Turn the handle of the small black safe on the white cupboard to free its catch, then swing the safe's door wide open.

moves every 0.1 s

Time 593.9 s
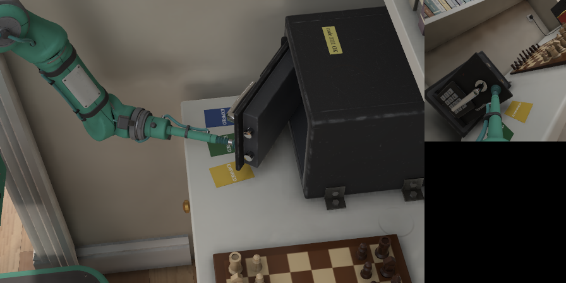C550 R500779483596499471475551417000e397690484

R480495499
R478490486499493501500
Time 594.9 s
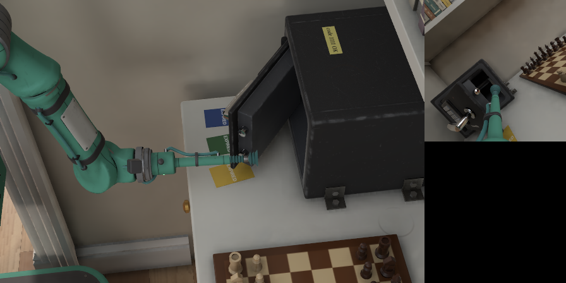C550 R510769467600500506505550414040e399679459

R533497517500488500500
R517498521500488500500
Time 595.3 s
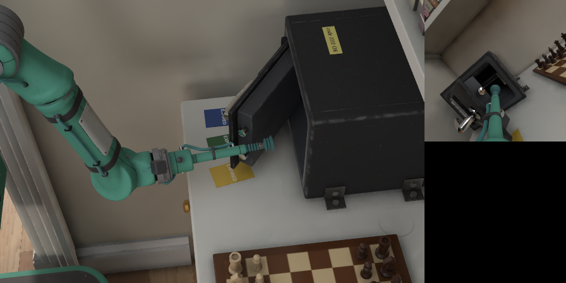C550 R514769476597500523520550416040e403680456

R468499524500488500500
R464498530500487500500
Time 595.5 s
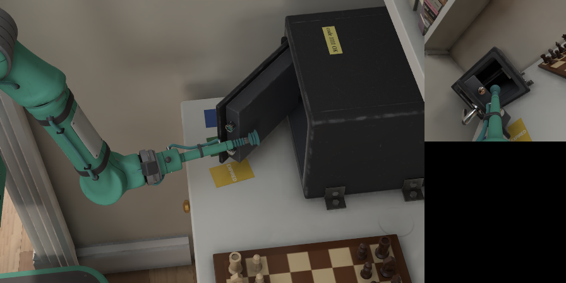C550 R508769479595500530526550418040e401679455

R464498534499488500500
R466498535499490500500
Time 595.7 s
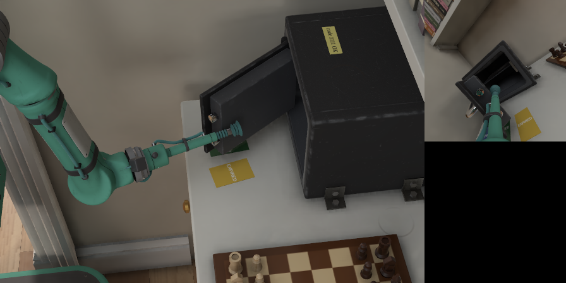C550 R498769487592500540535550421040e398678455

R469499534500494500500
R473499532
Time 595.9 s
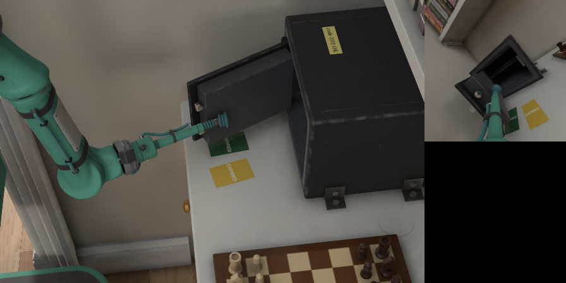C550 R493769492590500543537550422040e396677457

R476500532
R479499532
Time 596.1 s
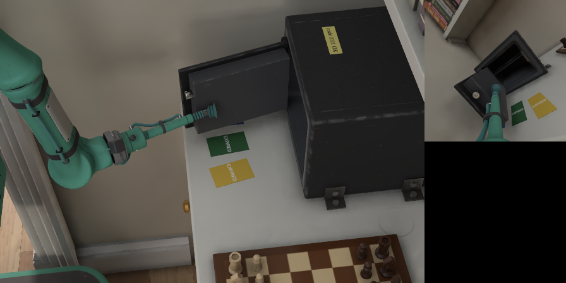C550 R488769499590500543537550422040e393676461

R482499533
R484499532
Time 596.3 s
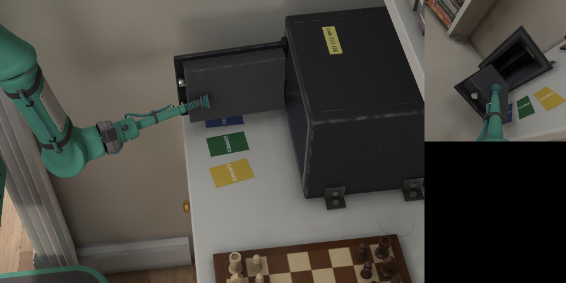C550 R483769507590500543537550422040e390676465

R487499529
R490499525
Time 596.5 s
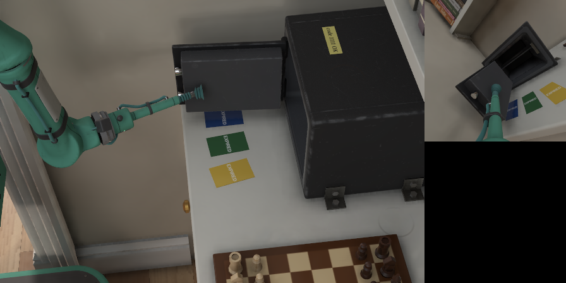C550 R480769513590500543537550422040e388676469

R494499519
R496500513
